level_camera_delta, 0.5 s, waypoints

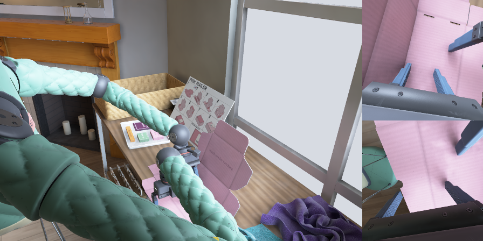R -36 780 846, 3 100 1, 88 -3 48, 110. L 36 778 970, 21 90 -38, -88 0 -48, 57. Base. Camera 796, 0 45 89, 100 0 0

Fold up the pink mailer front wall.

R507500503500500500500 L499515500501500501500 B500500500
